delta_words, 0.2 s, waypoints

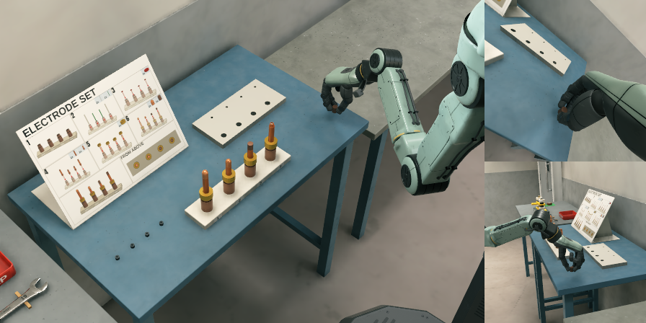R 285 1346 1457, 0 100 0, -73 0 69, 7, tips 20 43 148, 31 70 149, 9 68 149, -13 52 68. Base. Camera 1402, 0 74 68, 100 0 0

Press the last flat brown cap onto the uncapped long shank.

R left 28 up 27 near 24 tipaway 0 close 7t500507498i499496499m499496498r500500500 B500500500
